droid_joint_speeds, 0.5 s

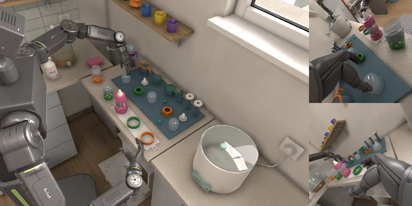R joints 13 45 -36 92 138 -46 -16, 436 -111 92, -34 93 -14, 94 35 0, 76, tips 13 -5 104, 18 84 106, 3 84 106, -10 84 102, -23 82 89. L joints 88 59 -115 55 145 -66 -95, 535 423 101, -1 -1 -100, -30 95 0, 70, tips 13 2 105, 20 -80 105, 5 -81 106, -8 -34 55, -18 -33 50. Torso joints 822. Base. Camera 315 -732 1028, 24 65 -72, 95 -30 5

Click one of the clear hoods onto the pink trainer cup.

[0.00, 0.00, 0.00, 0.00, 0.00, 0.00, 0.00, 0.05, 0.000, 0.000, 0.000, 0.000, 0.000, 0.000, 0.000, 0.000, 0.000, 0.000, 0.000, 0.000, 0.000, 0.000, 0.000, -0.15, 0.02, 0.18, -0.05, -0.09, 0.06, 0.09, 0.13, 0.000, 0.000, 0.000, 0.000, 0.000, 0.000, 0.000, 0.000, 0.000, 0.000, 0.000, 0.000, 0.000, 0.000, 0.000, 0.000, 0.000, 0.000, 0.000]
